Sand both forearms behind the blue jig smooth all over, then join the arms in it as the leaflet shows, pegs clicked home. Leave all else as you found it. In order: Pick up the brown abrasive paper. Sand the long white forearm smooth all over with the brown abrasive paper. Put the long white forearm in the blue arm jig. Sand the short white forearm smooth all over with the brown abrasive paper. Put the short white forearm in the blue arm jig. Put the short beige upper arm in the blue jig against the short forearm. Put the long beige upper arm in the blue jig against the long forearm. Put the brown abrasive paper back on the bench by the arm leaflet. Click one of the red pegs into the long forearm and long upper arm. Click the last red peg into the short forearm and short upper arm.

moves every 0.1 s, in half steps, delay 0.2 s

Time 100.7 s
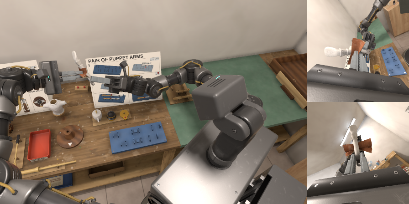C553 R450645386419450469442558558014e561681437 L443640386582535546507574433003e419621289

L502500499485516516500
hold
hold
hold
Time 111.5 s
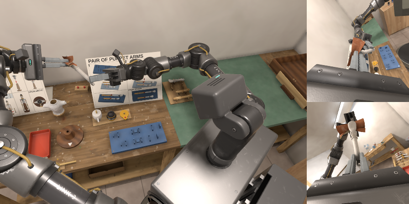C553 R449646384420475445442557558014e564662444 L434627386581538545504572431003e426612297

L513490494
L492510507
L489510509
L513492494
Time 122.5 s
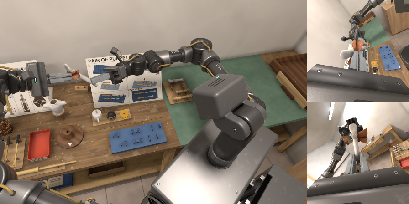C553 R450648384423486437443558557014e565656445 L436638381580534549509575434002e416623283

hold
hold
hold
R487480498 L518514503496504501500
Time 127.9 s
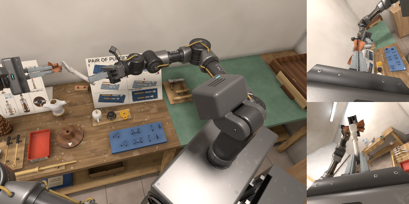C553 R448646384423484439442558558014e564656444 L421627376579524557519578440002e417620281

L527670485466500549500
L542694490461502555500
L547704493459502560500
L546704492459502562500
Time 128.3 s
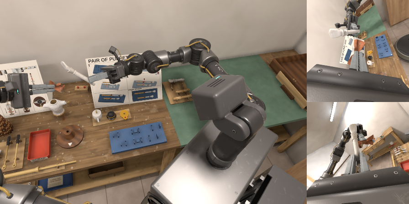C553 R448646384423484438442558558014e564656444 L423655372568555549498568426002e417616278

L542702490459502562500
L540698489459502560500
L542696490459502560500
L542694490459502560500
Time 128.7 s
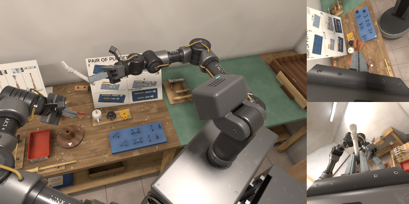C553 R448646384423484439442558558014e564656444 L432695370539588527475539411002e421616289

L536684492464502553500e548572628
L529670493472500543500e545596612
L519648497484500527500e526610573
L509628498
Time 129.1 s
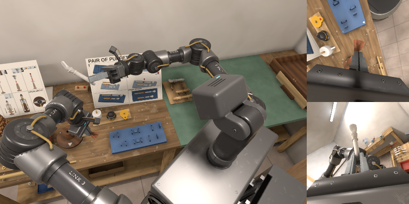C553 R448646384423484439442558558014e564656444 L439731368506600503465505406002e429629312

L502604499
L499582498
L501554502
L501534502
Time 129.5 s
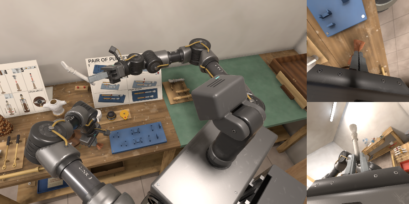C553 R448646384423484439442558558014e564656444 L439753368501600501465501406002e431646318

L501518502
hold
hold
hold
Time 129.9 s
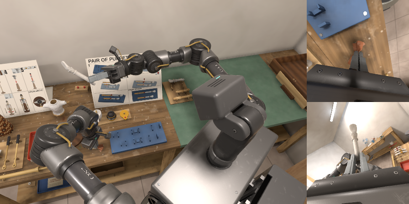C553 R448646384423484439442558558014e564656444 L440757368501600501465501406002e432650319

hold
L502500499498500501540
L499500498498500501540
L500500500500500500540
L500500500500500500528
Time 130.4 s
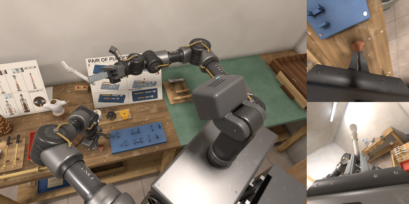C553 R448646384423484439442558558014e564656444 L440757368500600500465500406020e432650319

hold
hold
hold
hold
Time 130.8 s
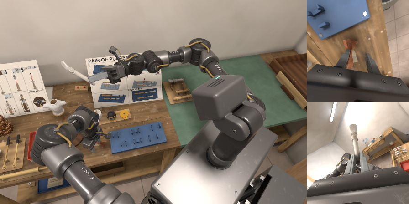C553 R448646384423484439442558558014e564656444 L440757368500600500465500406048e432650319

L500490500
L500478500
L500460500
L500450500
L500452500
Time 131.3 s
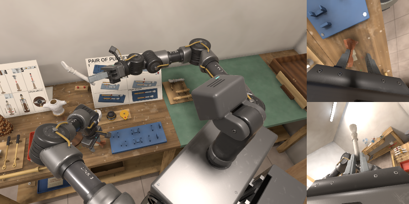C553 R448646384423484439442558558014e564656444 L440754368500600500465500406048e431647319

L502466499
L500484500
L500494500
hold
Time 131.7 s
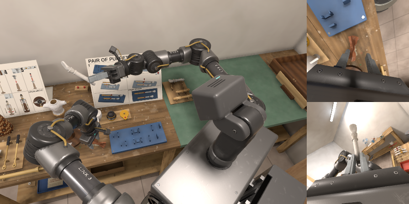C553 R448646384423484439442558558014e564656444 L440747368500600501465501406048e430642317

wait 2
L495506507500500500481
L489516515
L481528527
L476538534e518544527
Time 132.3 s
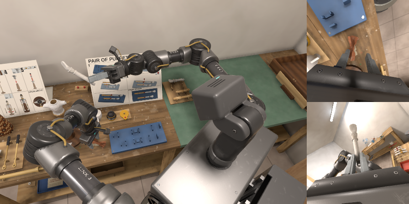C553 R448646384423484439442558558014e564656444 L439747369500600500465500406047e431643318

L480540528e517548520
L488538516
L494532505
L497526503
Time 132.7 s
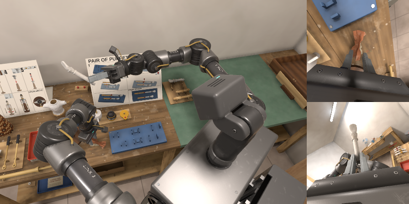C553 R448646384423484439442558558014e564656444 L435754374501600500465500406029e435651322

L500522500
L500514500
hold
hold
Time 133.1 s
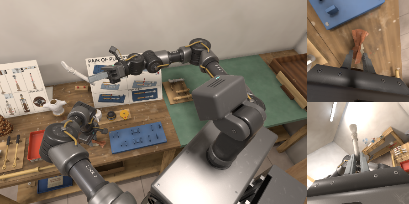C553 R448646384423484439442558558014e564656444 L435759375500600500465500406029e435655323

hold
hold
L500504500
L500506500
L500508500
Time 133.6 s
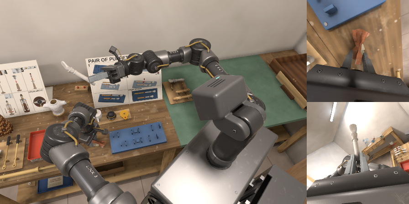C553 R448646384423484439442558558014e564656444 L435760375500600500465501406029e435655323

hold
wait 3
L500500500
hold
hold
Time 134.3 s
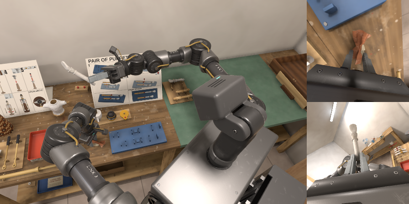C553 R448646384423484439442558558014e564656444 L435760375500600500465501406029e436655323

hold
hold
L500502500500500500533
hold
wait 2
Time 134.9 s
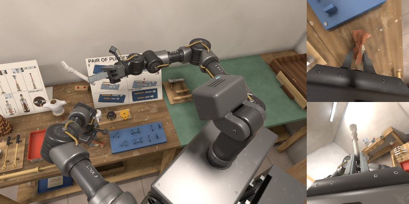C553 R448646384423484439442558558014e564656444 L435760375500600500465500406029e436655323

hold
hold
hold
hold
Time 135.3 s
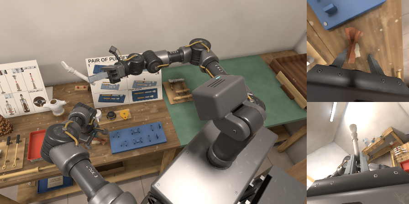C553 R448646384423484439442558558014e564656444 L435760375500600501465501406062e436655323

L499498498
L500494497
L500482497
L503470500
L513456497
L523452493
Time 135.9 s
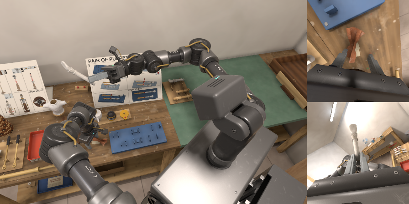C553 R448646384423484439442558558014e564656444 L435757374500600500465500406062e435653322

L526458490
L519470494
L512484495
hold
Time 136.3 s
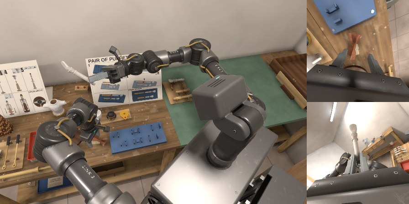C553 R448646384423484439442558558014e564656444 L439749373500600501465501406062e433647321

hold
hold
L500502503500500500460
L497504505500500500460
L495510510500500500463
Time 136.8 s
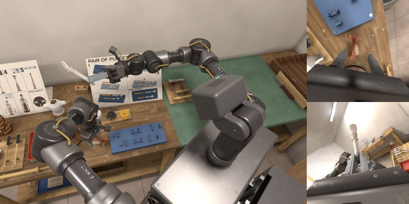C553 R448646384423484439442558558014e564656444 L439748373500600500465500406058e433646321

L492514512
L490516516
L489514515
L494516511
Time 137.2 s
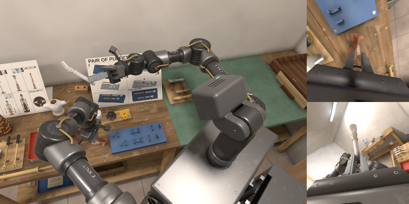C553 R448646384423484439442558558014e564656444 L438751375500600500465500406021e435649323

L495516507
L497514503
L498508501
L500504500
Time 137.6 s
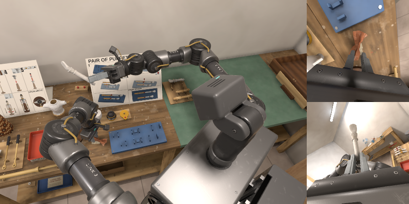C553 R448646384423484439442558558014e564656444 L437754377500600500465500406021e436651324

hold
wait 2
L500504500
L500508500
L502514499
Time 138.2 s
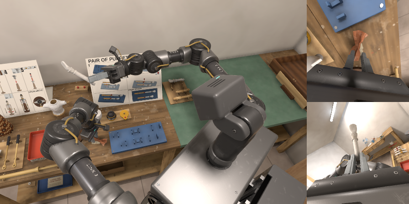C553 R448646384423484439442558558014e564656444 L437755377500600500465500406021e436652324

L502518499
L500520500
L500520500
L500518500
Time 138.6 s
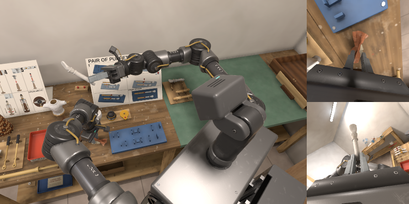C553 R448646384423484439442558558014e564656444 L437758377500600500465500406021e437655325

L502512499
L500506500
hold
hold
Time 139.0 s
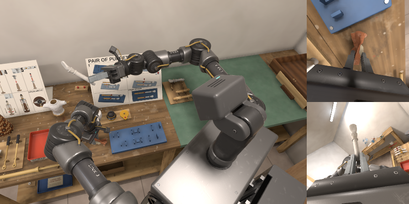C553 R448646384423484439442558558014e564656444 L437760377500600500465501406020e437656325

L500506500
L500508500
L500510500
L500512500
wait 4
L500512500499500498506
hold
hold
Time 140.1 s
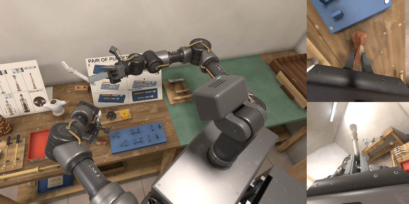C553 R448646384423484438442558558014e564656444 L437760377500600501465501406020e438657325

hold
L499512498500500500506
hold
hold
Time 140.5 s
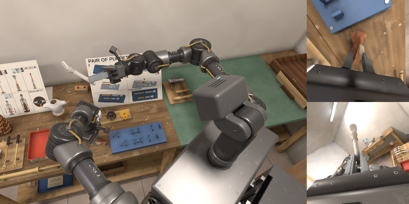C553 R449646384423484439442558558014e564656444 L437760377500600500465500406031e438657325

hold
L499514498498498501507
hold
L500514497500500500500
hold
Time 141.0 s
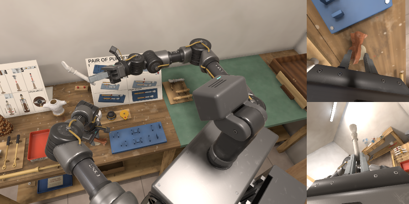C553 R449646384423484439442557558014e564656444 L437760377500600500466500406037e438657326

L499512498499500498507
hold
L499514496
hold
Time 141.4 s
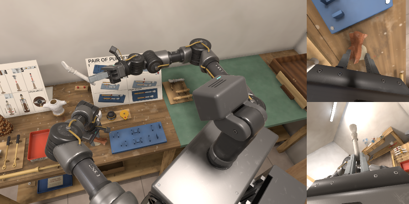C553 R449646384423484439442558558014e564656444 L437760378500600500465500406043e438657325

L499514496500500500507
hold
hold
hold
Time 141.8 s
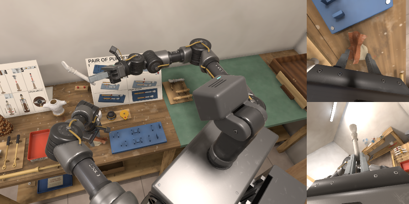C553 R449646384423484439442558558014e564656444 L437760378500600501465501406049e438657325

L499512496
hold
L499514496
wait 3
L499508496
L499500496
L497484497
L500468497
L512452489
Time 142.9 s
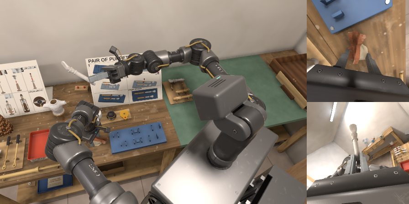C553 R448646384423484439442558558014e564656444 L437760377500600500465500406050e437656325

L523450477497500500500
L523456475
L520470480
L511486488
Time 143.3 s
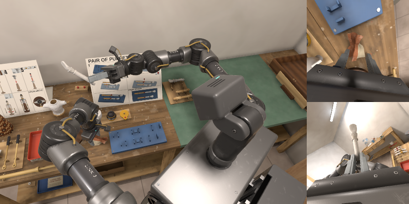C553 R448646384423484438442558558014e564656444 L439751374500600500465500406050e434649322

hold
hold
hold
L503500503500500500470
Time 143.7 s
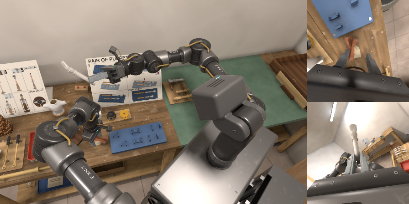C553 R448646384423484439442558558014e564656444 L441748372500600499466499406050e433647321

L502502506
L506506510
L508510512
L510512515
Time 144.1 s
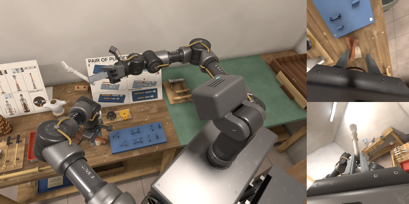C553 R448646384423484439442558558014e564656444 L442749374500600499466499406035e434648322

L509514513503502500500
L506518510
L504522505
L501524502
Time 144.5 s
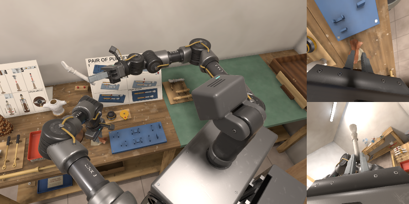C553 R448646384423484439442558558014e564656444 L444752376500600500465500406020e436650324

L500526500
L500526500
L500526500
L500520500
